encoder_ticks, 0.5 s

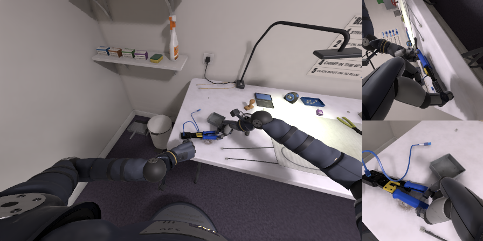R joints 53 49 -66 103 74 -57 47, 505 -125 782, -36 43 -83, 93 22 -29, 2, tips 16 38 124, 16 64 125, 7 45 62, -10 43 56, -22 42 51. L joints 31 40 -77 135 -15 -62 -10, 422 36 807, 86 13 -50, -13 99 3, 15, tips 57 -5 118, 19 -30 89, 6 -41 64, -9 -37 59, -21 -38 54. Torso joints 605. Base. Head 9 49. Camera 127 12 1314, 65 10 -75, 15 -99 0
2653,2610,1297,3216,2890,1397,2581,2,16,38,124,16,64,125,7,45,62,-10,43,56,-22,42,51,2402,2501,1173,3589,1872,1345,1936,15,57,-5,118,19,-30,89,6,-41,64,-9,-37,59,-21,-38,54,605,0,0,2048,2147,2603

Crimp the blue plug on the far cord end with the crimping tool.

2748,2504,1278,3018,3059,1206,2551,0,17,54,118,18,48,119,7,45,62,-10,43,56,-22,42,50,2403,2501,1173,3589,1873,1346,1936,15,60,-5,117,19,-30,85,6,-41,65,-10,-38,60,-20,-38,54,605,0,0,2048,2148,2603
